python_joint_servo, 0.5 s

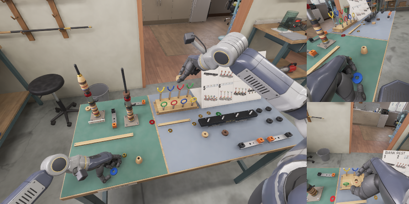R joints 59 84 -68 100 66 -73 70, 568 -229 305, 18 43 -88, 92 -39 0, 17, tips 15 23 125, 15 66 126, 6 44 65, -10 42 58, -22 42 52. L joints 79 47 -111 99 82 -53 -19, 353 104 -2, -34 -33 -88, -71 71 0, 24, tips 16 -20 107, 17 -74 107, 6 -44 74, -10 -40 66, -21 -39 60. Torso joints 584. Base. Head -12 45. Camera 113 -17 646, 69 -15 -71, -21 -98 0
right.servo_j([1.034, 1.471, -1.184, 1.743, 1.151, -1.274, 1.230])
right.gripper.move(0.017)
right.move_thumb(0.015, 0.023, 0.125)
right.move_index(0.015, 0.066, 0.126)
right.move_middle(0.006, 0.044, 0.065)
right.move_ring(-0.010, 0.042, 0.058)
right.move_little(-0.022, 0.042, 0.052)
left.servo_j([1.375, 0.823, -1.934, 1.736, 1.436, -0.926, -0.330])
left.gripper.move(0.024)
left.move_thumb(0.016, -0.020, 0.107)
left.move_index(0.017, -0.074, 0.107)
left.move_middle(0.006, -0.044, 0.074)
left.move_ring(-0.010, -0.040, 0.066)
left.move_little(-0.021, -0.039, 0.060)
torso.move(0.584)
base.move(0.000, 0.000, 0.000)
head.move(-0.208, 0.787)

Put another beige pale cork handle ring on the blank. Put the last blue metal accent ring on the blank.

right.servo_j([0.721, 1.599, -1.119, 1.501, 1.304, -1.275, 1.060])
right.gripper.move(0.002)
right.move_thumb(0.016, 0.029, 0.124)
right.move_index(0.015, 0.060, 0.125)
right.move_middle(0.006, 0.044, 0.066)
right.move_ring(-0.010, 0.042, 0.059)
right.move_little(-0.021, 0.041, 0.054)
left.servo_j([1.378, 0.820, -1.938, 1.734, 1.436, -0.924, -0.334])
left.move_middle(0.006, -0.044, 0.075)
left.move_ring(-0.010, -0.040, 0.067)
left.move_little(-0.021, -0.040, 0.060)
torso.move(0.585)
